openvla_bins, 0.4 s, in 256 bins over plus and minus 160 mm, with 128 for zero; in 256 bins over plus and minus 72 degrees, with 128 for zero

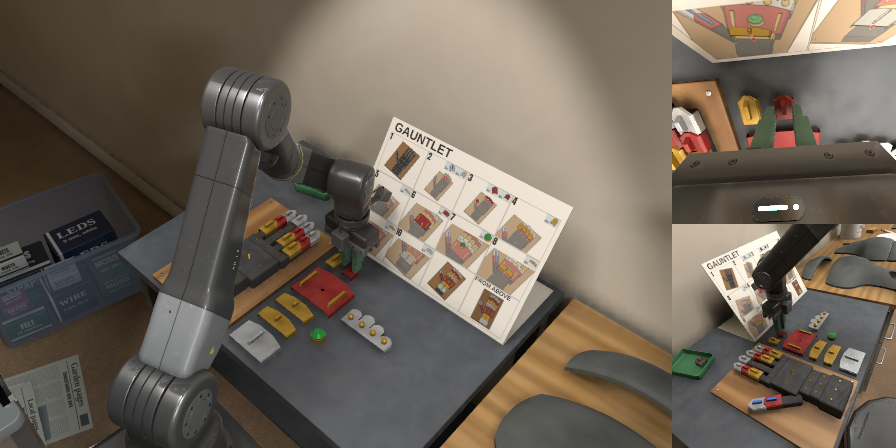R 33 82 1416, 1 72 69, 72 47 -50, 20. Base. Camera 1057, 0 -73 -69

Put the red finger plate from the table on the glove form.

128 132 133 128 128 128 46 128 128 128
